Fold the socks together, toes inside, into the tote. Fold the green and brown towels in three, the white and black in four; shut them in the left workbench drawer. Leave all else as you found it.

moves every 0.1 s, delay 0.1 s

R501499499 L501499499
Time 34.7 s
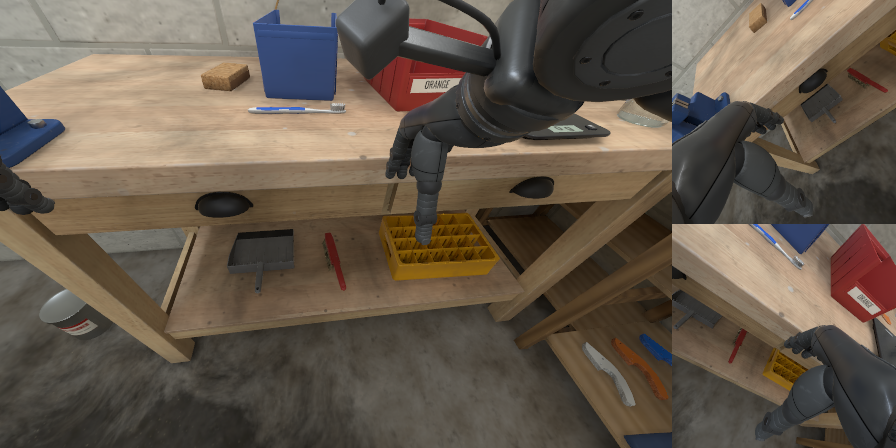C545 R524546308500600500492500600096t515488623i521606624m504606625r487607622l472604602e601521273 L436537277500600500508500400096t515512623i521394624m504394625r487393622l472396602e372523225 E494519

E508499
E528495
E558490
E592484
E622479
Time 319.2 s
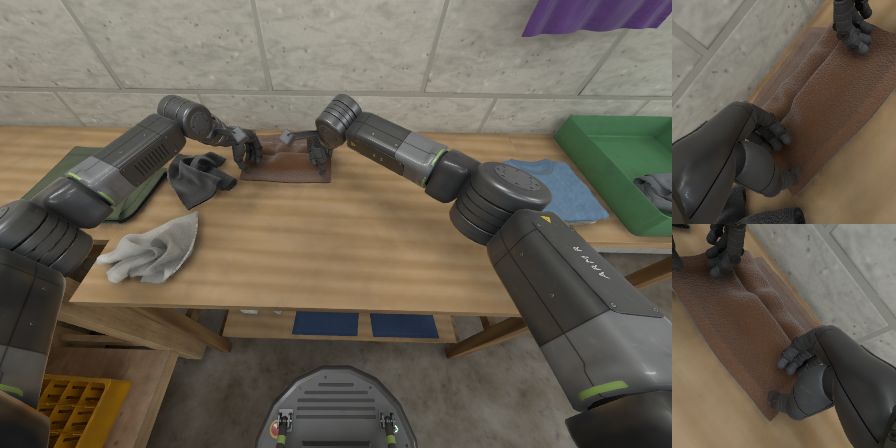C554 R488615383499600501464498593030t515525625i521569625m504569626r487570622l472572609e557567306 L442615385501600501462501408030t515475624i521431625m504431625r488430621l473428609e398570292 E500546

hold
hold
hold
R502498499 L502497499
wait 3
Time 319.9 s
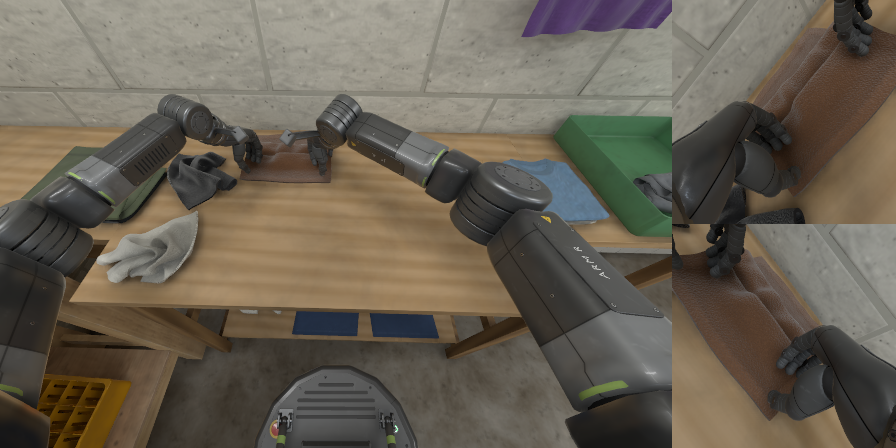C554 R489615383499600501464498593030t515525625i521569625m504569626r487570622l472572609e557567306 L442614385501600501462501407030t515475624i521431625m504431625r488430621l473428609e398570292 E500546

R501501497 L500502498
R501504495 L500505497501501500500
R501507493 L499507496
R501507494501499500500 L499506496
hold
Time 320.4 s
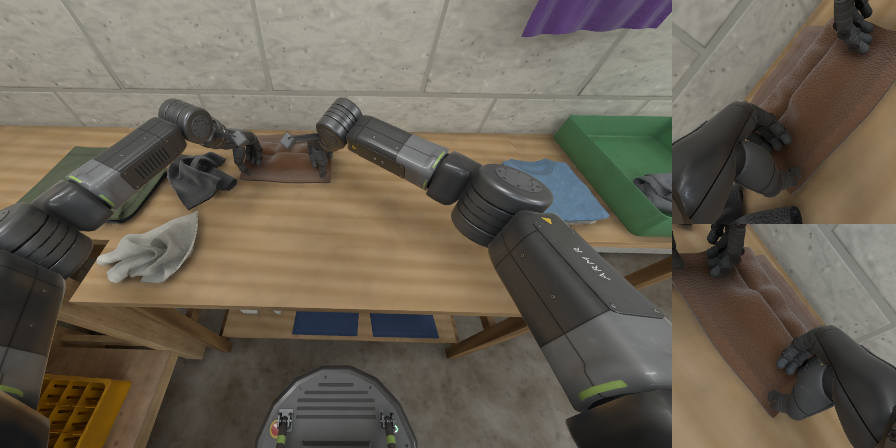C554 R489616382499600501464498593030t515525625i521569625m504569626r487570622l472572609e558568306 L442616385501600502461502408030t515475624i521431625m504431625r488430621l473428609e398571291 E500546

L501501498
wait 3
R501499499
R501500499 L501500499
R501501499
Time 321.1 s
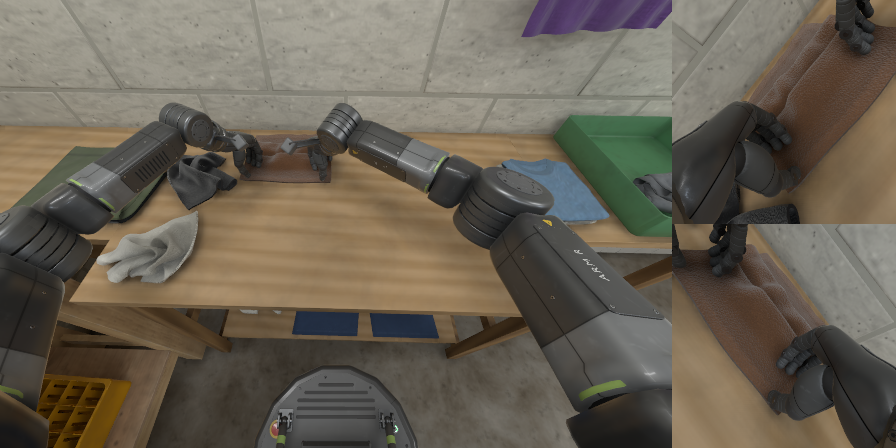C554 R489618381499600502463498593030t515525625i521569625m504569626r487570622l472572609e559568306 L441618384501600502461502408030t515475624i521431625m504430625r488430621l473428609e397571291 E500546

R501502499 L501501499
R501502499 L501501499
R501503499
R501503499 L501501499
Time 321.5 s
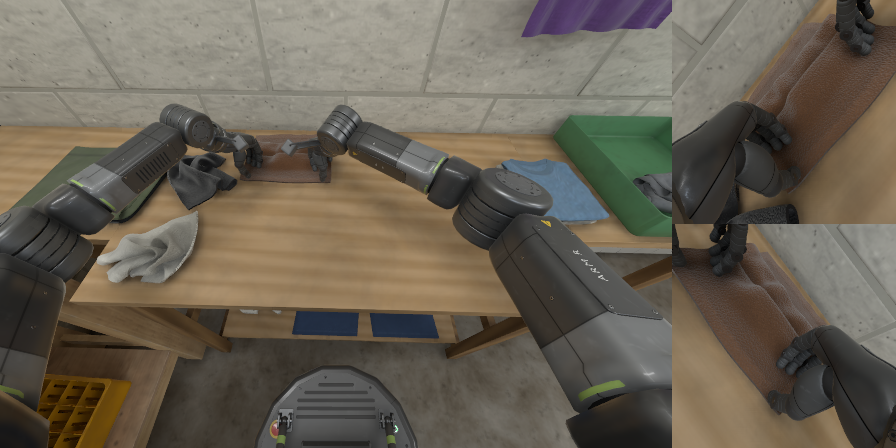C554 R489618381499600502463498593030t515525625i521569625m504569626r487570622l472572609e559569306 L441618384501600502461502408030t515476624i521431625m504430625r488430621l473428609e397572291 E500546

R501503499 Lm500501500r500501500
hold
Rt501500500
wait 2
Rt500505500i500495500m500495500r500494500l500495500 Lt500495500i500505500m500505500r500505500l500505500
L501501499
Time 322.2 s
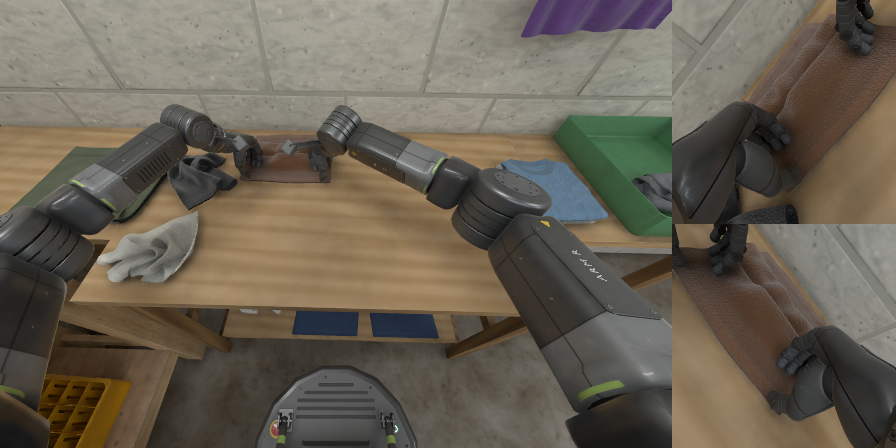C554 R489619381499600502463498593030t515524624i521569625m504569625r487570622l472572609e559569306 L441618385501600502461502408030t515476624i521431625m504431625r488431621l473428609e398572291 E500546

R501502499i500495500m500495500r500494500l500495500 Li500505500l500505500
Rt501506500i500494500m500494500r500494500l500495500 Lt500496500i500506500m500505500r500505500l500505500
Ri500495500m500495500r500494500l500495500 L500501500t500496500l500505500
Rt501506500i500494500m500494500r500494500l500495500 Lt500496500i500506500m500505500r500505500l500505500
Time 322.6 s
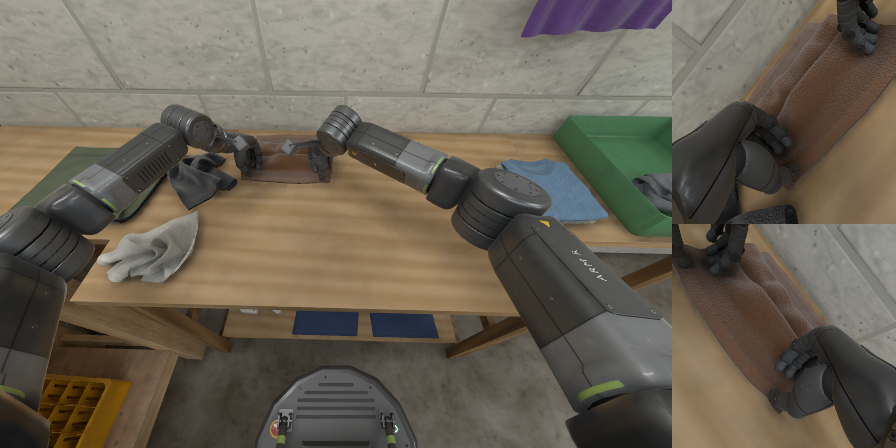C554 R489618381499600502463498593021t514528625i521564626m504563626r487563622l472566609e558569306 L442618385501600502461502408020t515471624i521436626m504436625r488436621l473434609e398572291 E500546

Rt500506500i500494500m500494500r500494500l500495500 L500502499t500496500i500506500m500505500r500505500l500505500
Rt500506500i500494500m500494500r500494500l500495500 Lt500495500i500506500m500505500r500505500l500505500
R501502499t500507500i500494500m500494500r500494500l501495500 Li500507499m500505500r500505500l500505500
Rt500507499i500493499m500494499r500494499l501495500 Lt500495500i500507499m500505500r500505500l500505500
